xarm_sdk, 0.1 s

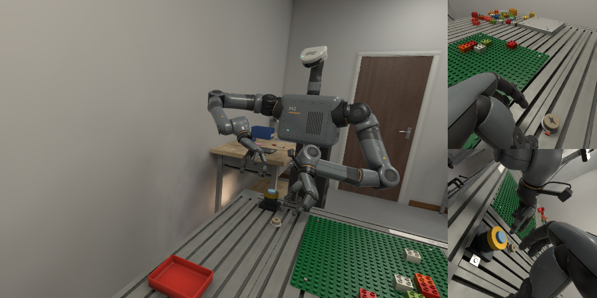R 505 -66 129, 43 9 -90, 9 99 14, 75, tips 16 1 123, 28 92 125, 6 92 124, -13 40 66. L 548 124 53, 46 -38 -80, -51 -85 12, 27, tips 16 -16 123, 26 -76 125, 6 -44 75, -13 -40 66. Base. Camera 1311 361 426, -79 -56 -23, -59 81 6
right.set_servo_cartesian([504.6, -65.9, 128.6, 171.0, 24.6, 171.0])
right.set_gripper_position(665)
right.move_thumb(16.4, 0.7, 123.0)
right.move_index(27.7, 92.3, 124.9)
right.move_middle(5.6, 92.5, 124.3)
right.move_ring(-13.1, 40.2, 66.3)
left.set_servo_cartesian([547.7, 124.4, 53.4, 171.8, -35.7, -26.0])
left.set_gripper_position(241)
left.move_thumb(16.5, -16.3, 123.2)
left.move_index(26.2, -76.2, 124.9)
left.move_middle(5.6, -43.9, 74.7)
left.move_ring(-13.1, -40.1, 66.4)
base.move(0.0, 0.0, 0.0)

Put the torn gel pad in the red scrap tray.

right.set_servo_cartesian([509.9, -99.7, 136.4, 167.1, 34.4, 169.1])
right.set_gripper_position(663)
right.move_thumb(16.3, 1.0, 123.0)
right.move_index(27.8, 92.8, 124.1)
right.move_middle(5.6, 92.6, 124.3)
right.move_ring(-13.3, 40.4, 66.2)
left.set_servo_cartesian([548.7, 121.5, 45.5, 171.5, -35.9, -25.9])
left.set_gripper_position(244)
left.move_thumb(16.6, -16.4, 123.3)
left.move_index(26.3, -76.9, 125.5)
left.move_middle(5.6, -43.9, 74.8)
left.move_ring(-13.3, -40.4, 66.1)
